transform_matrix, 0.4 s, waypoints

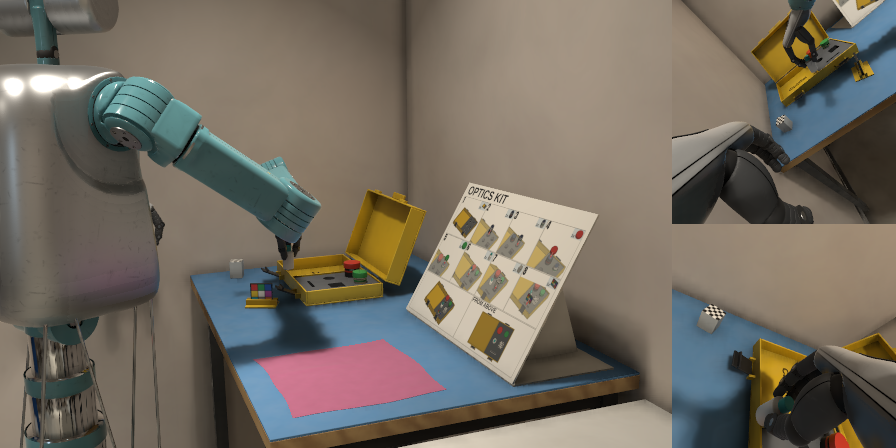R 542 -108 94, -1 0 -100, 94 33 0, 19, tips 15 30 124, 21 64 125, 4 64 125. L 363 198 123, 0 0 -100, -91 41 0, 56, tips 15 -11 124, 21 -82 125, 4 -82 125. Base. Camera -705 -1182 480, 79 59 -19, 59 -81 -3
right matrix: -0.330 0.944 -0.005 0.542 0.944 0.330 0.001 -0.108 0.003 -0.005 -1.000 0.094; gripper: 0.019; thumb: 0.015 0.030 0.124; index: 0.021 0.064 0.125; middle: 0.004 0.064 0.125
left matrix: -0.413 -0.911 0.004 0.363 -0.911 0.413 -0.003 0.198 0.001 -0.005 -1.000 0.123; gripper: 0.056; thumb: 0.015 -0.011 0.124; index: 0.021 -0.082 0.125; middle: 0.004 -0.082 0.125
base: 0.000 0.000 0.000

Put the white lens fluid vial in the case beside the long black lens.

right matrix: -0.329 0.944 -0.005 0.578 0.944 0.329 0.000 -0.185 0.002 -0.005 -1.000 0.090; gripper: 0.004; thumb: 0.016 0.039 0.122; index: 0.021 0.058 0.124; middle: 0.004 0.062 0.124
left matrix: -0.412 -0.911 0.004 0.363 -0.911 0.412 -0.002 0.198 0.000 -0.004 -1.000 0.123; thumb: 0.016 -0.012 0.124
